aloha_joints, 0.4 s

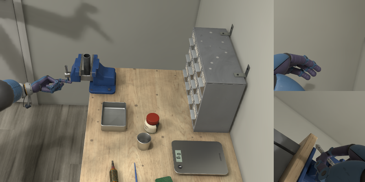R joints 137 -9 -121 115 -164 92 -126, 666 258 -7, 95 -30 -6, 30 93 21, 0, tips 35 90 107, 27 110 145, 5 31 68, -9 28 61. L joints 56 119 18 132 76 -91 126, 433 484 418, 86 3 -51, -13 -95 -28, 116, tips 15 27 139, 23 -111 142, 6 -111 142, -11 -112 137. Torso joints 146. Camera 924 -1042 1204, 6 74 -68, 100 -2 7
[0.972, 2.082, 0.306, 2.311, 1.327, -1.592, 2.200, 1.00, 0.015, 0.027, 0.139, 0.023, -0.111, 0.142, 0.006, -0.111, 0.142, -0.011, -0.112, 0.137, 2.393, -0.161, -2.104, 2.008, -2.865, 1.612, -2.191, 0.00, 0.035, 0.090, 0.107, 0.027, 0.110, 0.145, 0.005, 0.031, 0.068, -0.009, 0.028, 0.061, 0.146]

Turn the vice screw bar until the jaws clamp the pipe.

[0.973, 2.085, 0.310, 2.310, 1.331, -1.592, 2.199, 1.00, 0.015, 0.027, 0.139, 0.023, -0.111, 0.142, 0.006, -0.111, 0.142, -0.011, -0.111, 0.137, 2.343, -0.136, -1.944, 1.932, -2.855, 1.582, -2.388, 0.00, 0.035, 0.090, 0.107, 0.034, 0.120, 0.141, 0.005, 0.031, 0.067, -0.009, 0.028, 0.061, 0.145]
